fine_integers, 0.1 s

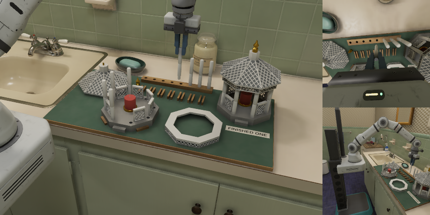R 630 -293 965, 0 0 -100, 5 -100 0, 11. Base. Camera -342 -560 1413, 78 27 -56, 34 -94 2
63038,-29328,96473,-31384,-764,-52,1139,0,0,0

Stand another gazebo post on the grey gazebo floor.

58306,-28199,98486,-31364,-769,-18,0,12,0,-2
